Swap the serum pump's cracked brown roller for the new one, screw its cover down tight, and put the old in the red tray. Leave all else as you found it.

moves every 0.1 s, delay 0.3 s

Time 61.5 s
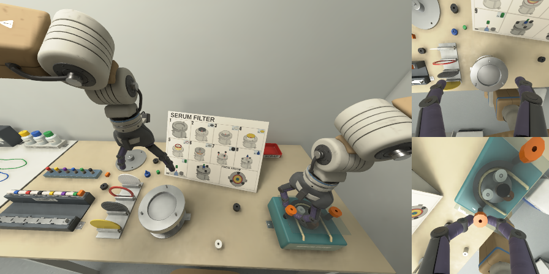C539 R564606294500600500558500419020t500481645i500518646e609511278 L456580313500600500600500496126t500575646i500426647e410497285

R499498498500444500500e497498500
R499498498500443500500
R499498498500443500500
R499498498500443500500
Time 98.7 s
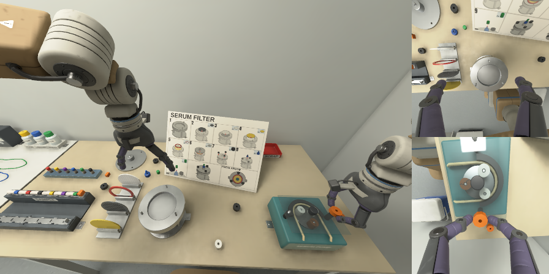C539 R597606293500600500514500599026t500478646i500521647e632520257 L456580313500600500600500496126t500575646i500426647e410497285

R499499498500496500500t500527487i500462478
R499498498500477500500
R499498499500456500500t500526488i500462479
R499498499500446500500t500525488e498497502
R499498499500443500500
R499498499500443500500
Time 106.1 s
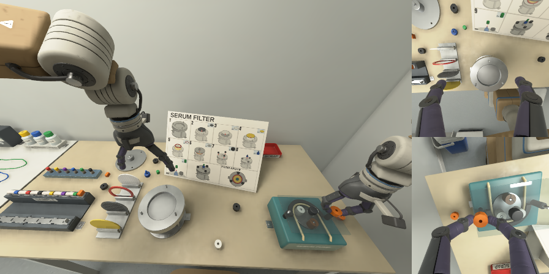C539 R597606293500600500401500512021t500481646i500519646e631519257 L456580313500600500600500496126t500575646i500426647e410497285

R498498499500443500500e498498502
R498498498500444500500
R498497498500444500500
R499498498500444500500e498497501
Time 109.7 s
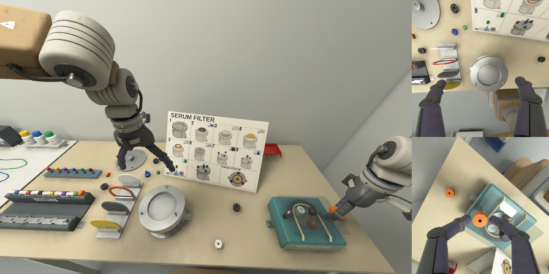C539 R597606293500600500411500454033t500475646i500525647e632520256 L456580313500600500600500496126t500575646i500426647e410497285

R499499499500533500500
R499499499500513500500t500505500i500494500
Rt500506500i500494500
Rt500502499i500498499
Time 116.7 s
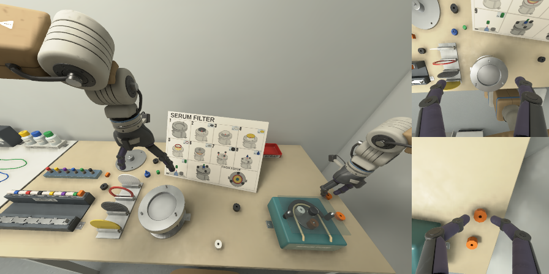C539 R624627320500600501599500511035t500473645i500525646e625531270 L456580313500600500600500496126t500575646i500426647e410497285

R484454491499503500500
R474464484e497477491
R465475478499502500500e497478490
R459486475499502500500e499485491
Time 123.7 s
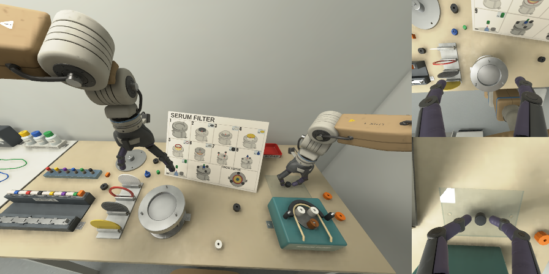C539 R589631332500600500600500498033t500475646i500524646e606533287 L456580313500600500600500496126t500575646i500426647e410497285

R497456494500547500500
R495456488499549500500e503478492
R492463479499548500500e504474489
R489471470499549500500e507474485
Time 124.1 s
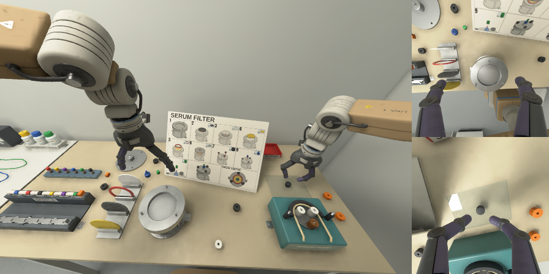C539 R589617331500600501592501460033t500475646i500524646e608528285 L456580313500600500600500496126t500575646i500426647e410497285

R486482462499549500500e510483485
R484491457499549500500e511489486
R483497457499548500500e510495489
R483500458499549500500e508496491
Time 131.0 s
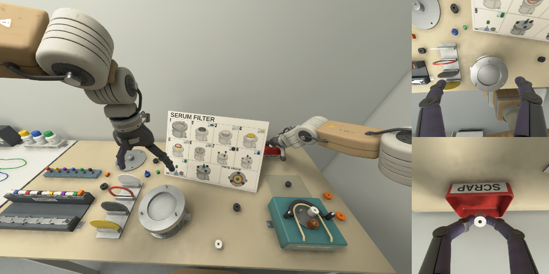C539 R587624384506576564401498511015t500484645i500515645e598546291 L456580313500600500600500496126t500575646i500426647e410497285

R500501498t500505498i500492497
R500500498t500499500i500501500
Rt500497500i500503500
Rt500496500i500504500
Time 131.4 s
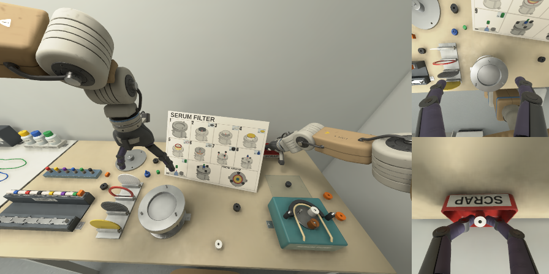C539 R587629384506576564401498511015t500483645i500515645e598550291 L456580313500600500600500496126t500575646i500426647e410497285

R499498499
Ri500503500
Rt500498500
Ri500502500
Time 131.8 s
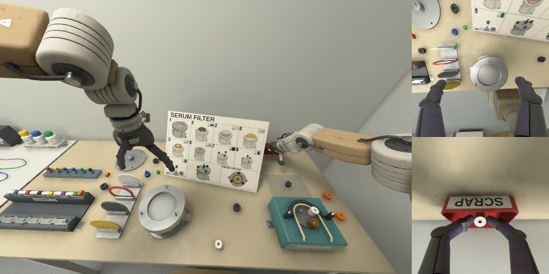C539 R587630384506576564401498511021t500480646i500518646e597550291 L456580313500600500600500496126t500575646i500426647e410497285

Ri500502501
R500499501
R499499503500500499500
R499499503
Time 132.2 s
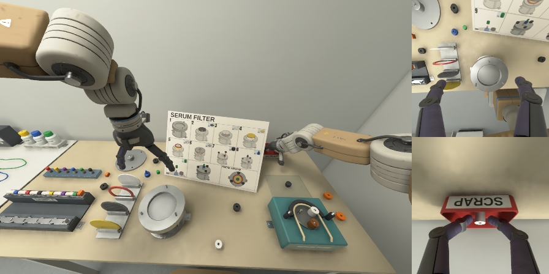C539 R587630384506576564401498511027t500477646i500521646e597550291 L456580313500600500600500496126t500575646i500426647e410497285

R499499502
hold
R500498499
hold
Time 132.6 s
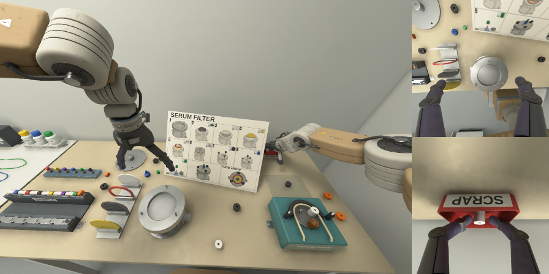C539 R587630386506576564401499511029t500477646i500523647e595551292 L456580313500600500600500496126t500575646i500426647e410497285

hold
R500498499500501499500t500504501i500495500
R501498499
Rt500504500i500495500
Rt500506500i500495500
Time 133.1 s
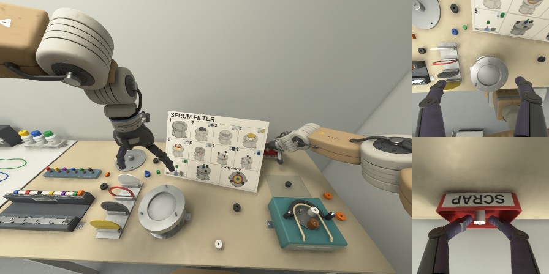C539 R587631386506576564401499511029t500477646i500523647e594551292 L456580313500600500600500496126t500575646i500426647e410497285

Rt500506500i500495500
Rt500501499i500498499
Rt500508496i500486494
Rt500515492i500474487
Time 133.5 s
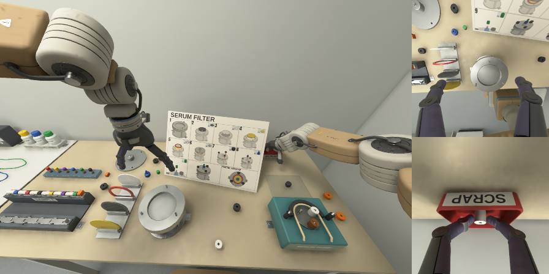C539 R587631386507576564401500512019t500482646i500518647e593552292 L456580313500600500600500496126t500575646i500426647e410497285

R499497499t500521490i500469484
R499491498
R500482497499499500500
R500468494498496500500e509475498
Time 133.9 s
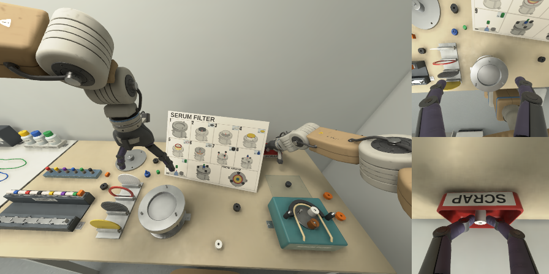C539 R587631386508576564401500512016t500484646i500516646e593552292 L456580313500600500600500496126t500575646i500426647e410497285

R500458489497493499500
R501458475496489499500
R501466460496486499500
R502474451496484500500
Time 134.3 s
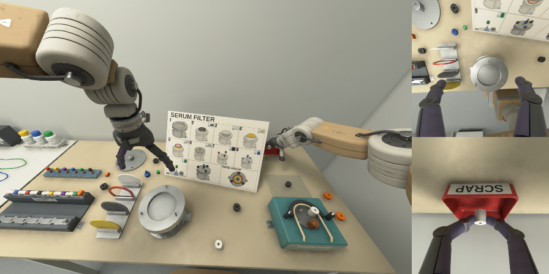C539 R587624386506577563400500509015t500484645i500516646e596546292 L456580313500600500600500496126t500575646i500426647e410497285

R502481447495483500500
R500485446496483500500e535483466
R498486446497483500500e531489466
R496487444497482501500e530494463
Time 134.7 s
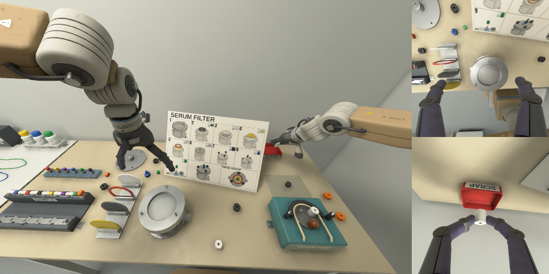C539 R588609371496580560400502490015t500484645i500516646e613532282 L456580313500600500600500496126t500575646i500426647e410497285

R495488445497482501500
R493490445498482501500
R491490446499483501500
R489491446500483502500
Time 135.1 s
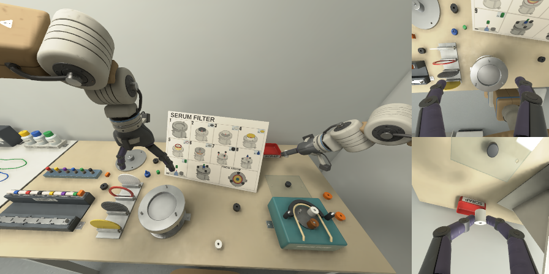C539 R587604348482582554406501466015t500484645i500515646e628527266 L456580313500600500600500496126t500575646i500426647e410497285

R488493445500483502500
R487494446501483502500
R487494448502483503500
R488498454502483503500
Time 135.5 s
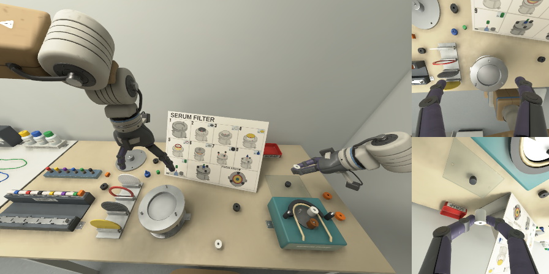C539 R583600326468582547417500444015t500484645i500515646e637530249 L456580313500600500600500496126t500575646i500426647e410497285

R489503460502483503500
R493511472502485503500
R496516484503488503500
R498514493502493502500
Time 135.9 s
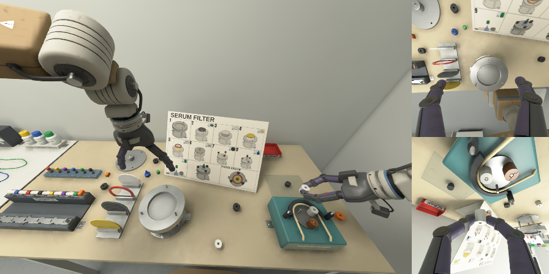C539 R578598304454580540433499425015t500484645i500515646e642538232 L456580313500600500600500496126t500575646i500426647e410497286

R499509498
hold
hold
hold
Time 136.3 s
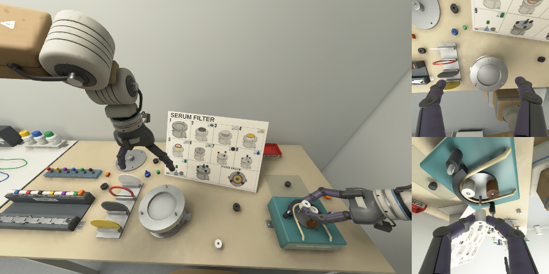C539 R576604296445576534447500415015t500484645i500515646e643543226 L456580313500600500600500496126t500575646i500426647e410497286

hold
R499499499
R499499500
hold
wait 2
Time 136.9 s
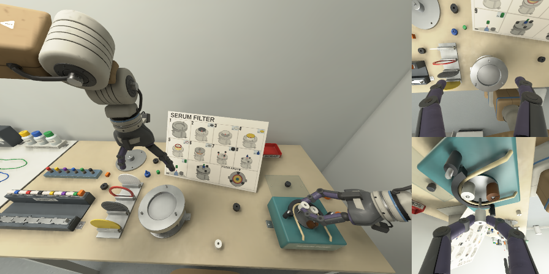C539 R576606296445576534447500415015t500484645i500515646e643543226 L456580313500600500600500496126t500575646i500426647e410497285

R499499499
R499500500500499499500
R500502500
R500504500
R499504499
R499504498
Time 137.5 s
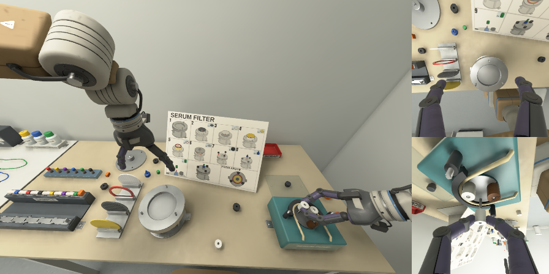C539 R576606297445577534448500415015t500484645i500515646e643542227 L456580313500600500600500496126t500575646i500426647e410497286

R499504498
R499504499
R499504500
R499504499
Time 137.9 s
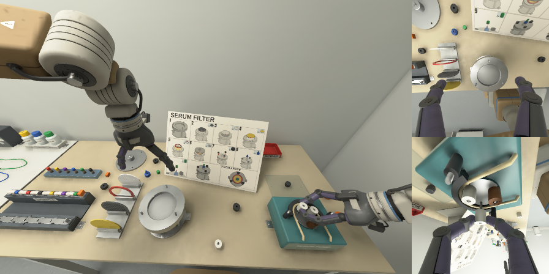C539 R576608297445577533448500414015t500484645i500516646e643542227 L456580313500600500600500496126t500575646i500426647e410497285

R499504499
R499504499
R499504499
R499504499
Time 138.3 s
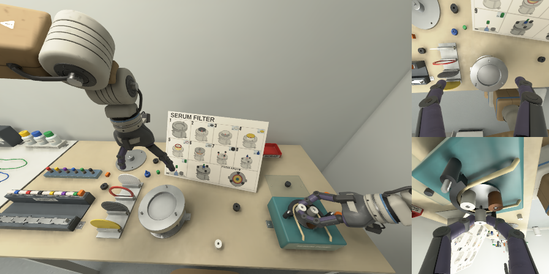C539 R576611297445577533448500414015t500484645i500516646e643542228 L456580313500600500600500496126t500575646i500426647e410497285

R499504499
R499502499
R499498499
hold
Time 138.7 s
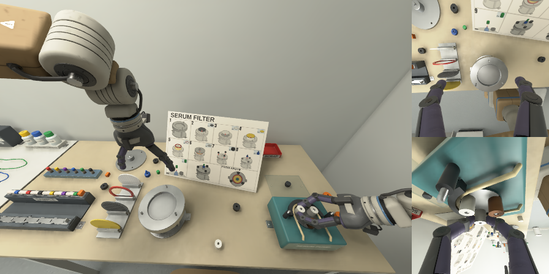C539 R576613297445577533448500414015t500484645i500516646e643543228 L456580313500600500600500496126t500575646i500426647e410497285

hold
hold
hold
hold
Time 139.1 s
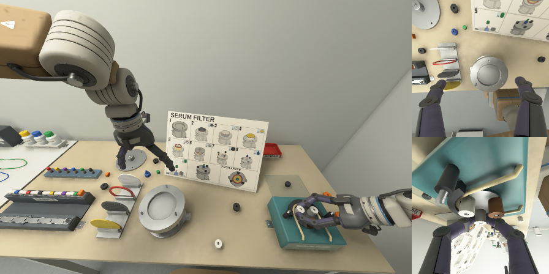C539 R576614297445577533448500414015t500484645i500516646e643543228 L456580313500600500600500496126t500575646i500426647e410497286

Rt500517493i500474488
Rt500507497i500489496
Rt500499500i500501500
Rt500497500i500503500
Rt500496500i500503500
Ri500502500
Rt500499500
Rt500499500i500502500
Rt500497500i500504500
R499493499
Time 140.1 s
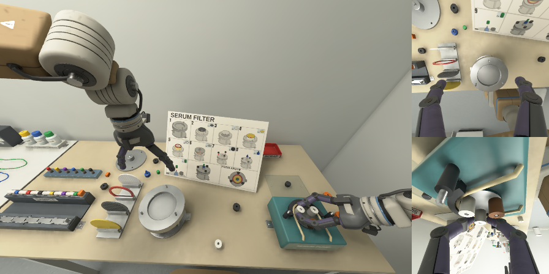C539 R576614297445577533448500414024t500479645i500520646e643543228 L456580313500600500600500496126t500575646i500426647e410497285

R499487499499501500500
R498483500496504499500t500498500
R498483500491508498500i500501500
R498484500487513496500
R499484499483517494500
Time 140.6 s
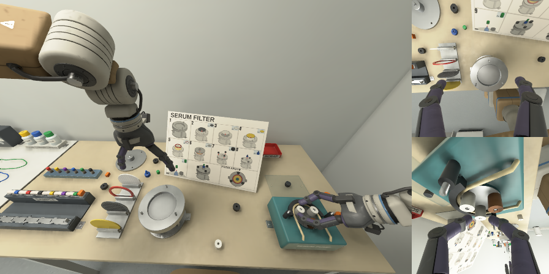C539 R576610297446577533447499415030t500477645i500523646e643542228 L456580313500600500600500496126t500575646i500426647e410497285

R499485496482519493500
R500488494482521492500
R502491492483522491500
R503494489484522491500
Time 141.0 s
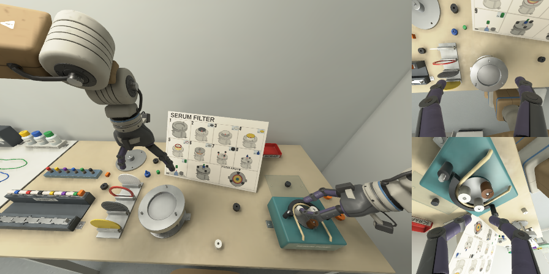C539 R576604296458587526430487430032t500475645i500524646e642537236 L456580313500600500600500496126t500575646i500426647e410497285

R503497488486522490500e485476528
R503499488487523490500
R502501490488523489500
R501504491489523489500e476478531
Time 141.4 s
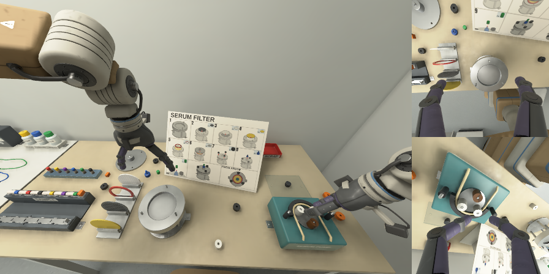C539 R578602292476596515410484460032t500475645i500524646e637528248 L456580313500600500600500496126t500575646i500426647e410497285

R500506493492518490500e477482527
R500506496495513493500e482490520
R500504498497507496500
hold
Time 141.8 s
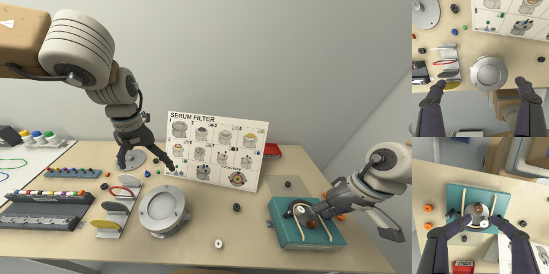C539 R580604288495600503400495494032t500475645i500524646e629519260 L456580313500600500600500496126t500575646i500426647e410497285

hold
R499503498501500501500
R500508498
R501512499
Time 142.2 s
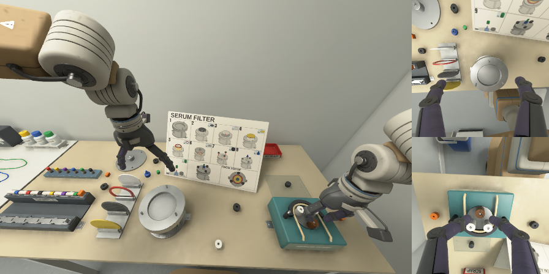C539 R581605288501600499400501503032t500475645i500524646e624516266 L456580313500600500600500496126t500575646i500426647e410497285

R500514499
R500512498
R500507499t500504500i500496500
R499503499
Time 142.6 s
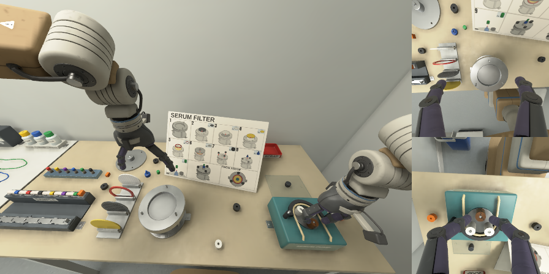C539 R581610288500600500400500503032t500475645i500524646e625518266 L456580313500600500600500496126t500575646i500426647e410497285

Ri500496500
Rt500504500i500496500
Ri500496500
Rt500503500i500496500
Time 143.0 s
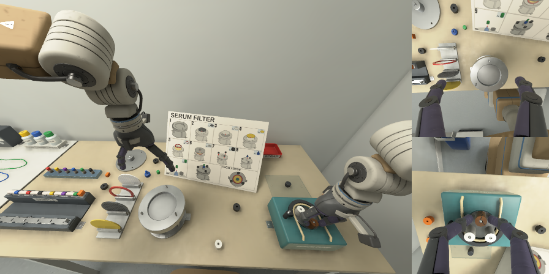C539 R581613287500600500400500503026t500479645i500521646e625521268 L456580313500600500600500496126t500575646i500426647e410497285

Rt500504500i500499500
Rt500504499i500493498
R499499499t500511495i500481492
R498498499t500518491i500470485
R498491499t500519491i500470485
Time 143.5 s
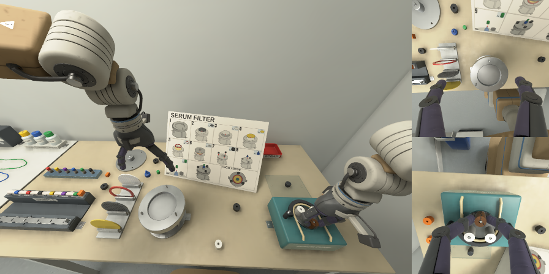C539 R581613287500600500400500503019t500482646i500518647e625521268 L456580313500600500600500496126t500575646i500426647e410497285

R499484500t500519491
R500477502t500517493i500474488
R501473507t500519491i500471485
R504478521500501500500
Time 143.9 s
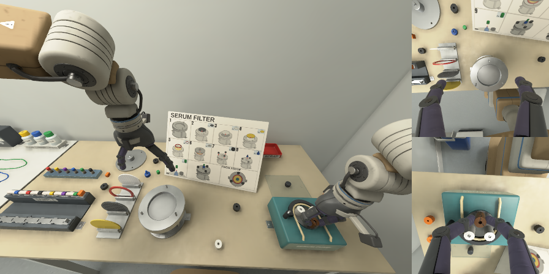C539 R581611287500600500400500503015t500484645i500515646e625520268 L456580313500600500600500496126t500575646i500426647e410497285

R507487535t500517493i500475488e490492508
R510493546500501500500t500511496i500484493
R511497549t500512495i500481492
R512498551501501499500t500515494i500478490
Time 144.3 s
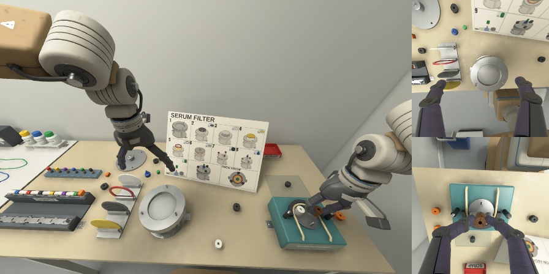C539 R582602294499600500400499503015t500484645i500515646e625516266 L456580313500600500600500496126t500575646i500426647e410497286

R512499551502501499500t500517493i500476489
R511499550507501499500t500519492i500473487
R510499550512501498500t500520491i500471486e486502512
R509499550516501498500e490503509
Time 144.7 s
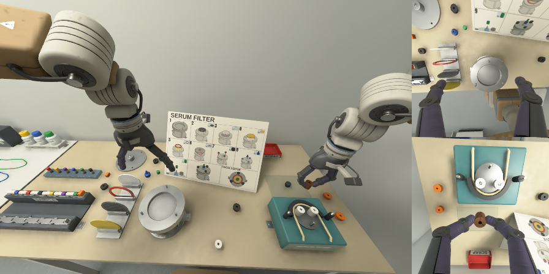C539 R587601315499600499400499505015t500483645i500515646e618515272 L456580313500600500600500496126t500575646i500426647e410497285

R507498550518501498500i500471485e493506508
R504498550518502498500e491507510
R502499551517502498500e488511513
R498499551516501498500e485514515
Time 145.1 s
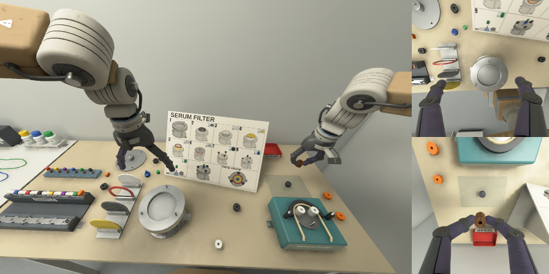C539 R591601338501599516400500506015t500484645i500515646e612516278 L456580313500600500600500496126t500575646i500426647e410497285

R494500551516501498500e481515517
R491503550515501498500e477518518
R489508547514501499500e475522518
R489519540512501499500
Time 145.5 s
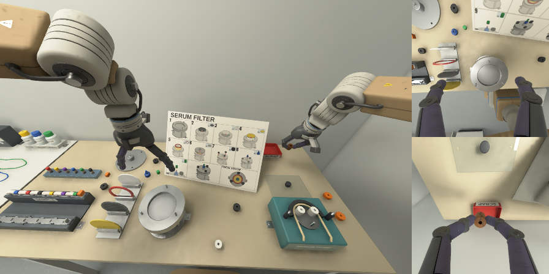C539 R592601361504592538400501508015t500484645i500515646e607520283 L456580313500600500600500496126t500575646i500426647e410497285

R492528529510501500500
R495531518507501500500
R497527507
R498519501
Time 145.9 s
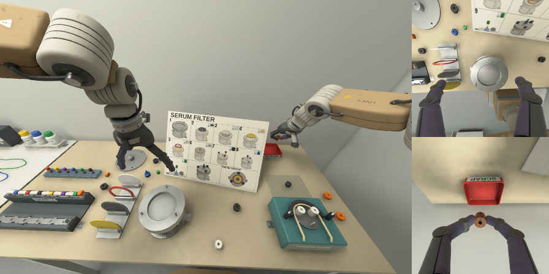C539 R588607380506585553400500510015t500484645i500515646e597528290 L456580313500600500600500496126t500575646i500426647e410497285

R499512499t500517493i500475488
Rt500510496i500484493
R499500498501500500500t500508497i500488495
hold
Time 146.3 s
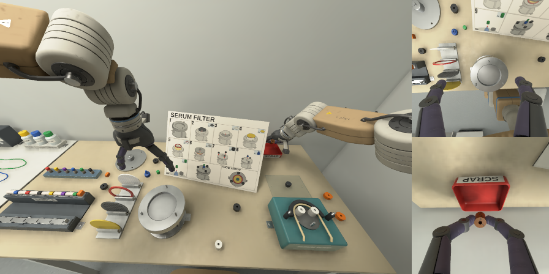C539 R587618384506582557401500511015t500484645i500515646e593538293 L456580313500600500600500496126t500575646i500426647e410497285

hold
Ri500487495
hold
R500498497
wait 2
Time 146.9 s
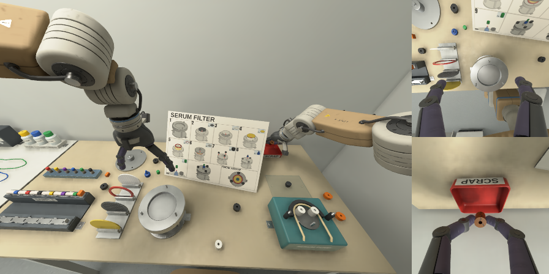C539 R587619384506582557401500511016t500483645i500516646e593540293 L456580313500600500600500496126t500575646i500426647e410497285

R500498498
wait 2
R500506498
R500515498
R499521498
R499521498
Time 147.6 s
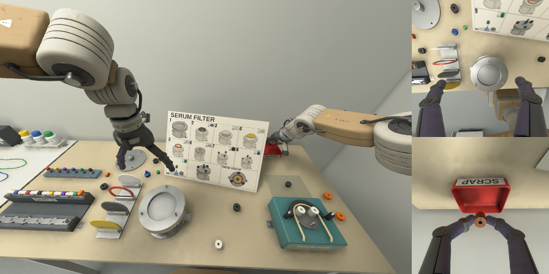C539 R587619384506582557401500511016t500483645i500516646e593539293 L456580313500600500600500496126t500575646i500426647e410497285

R499515498
R500508498500501500500t500506498i500490497
R500503498t500502499i500497499
Rt500499500i500501500
